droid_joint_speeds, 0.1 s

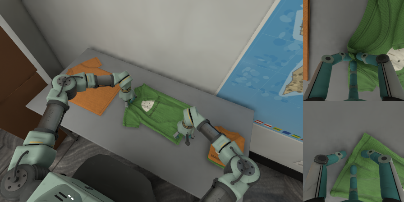R joints 87 32 -102 89 -120 91 127, 540 -172 16, 0 1 -100, 12 99 1, 43, tips 0 -29 147, 26 15 146, -26 15 146. L joints 90 30 -109 74 -109 85 -19, 589 218 12, 0 -1 -100, 80 -60 0, 12, tips 0 17 142, 11 -6 140, -11 -6 141. Torso joints 259. Base. Camera 160 -128 888, 49 21 -85, 43 -90 3

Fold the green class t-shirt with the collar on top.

[0.00, -0.01, 0.00, 0.00, 0.00, 0.00, 0.01, 0.76, 0.000, 0.014, 0.000, -0.019, -0.012, -0.003, 0.000, 0.000, 0.000, -0.01, -0.02, 0.00, -0.01, 0.00, -0.01, 0.02, 1.00, 0.000, -0.014, 0.001, 0.000, 0.000, 0.000, 0.000, 0.000, 0.000, 0.000, 0.000, 0.000, 0.00]
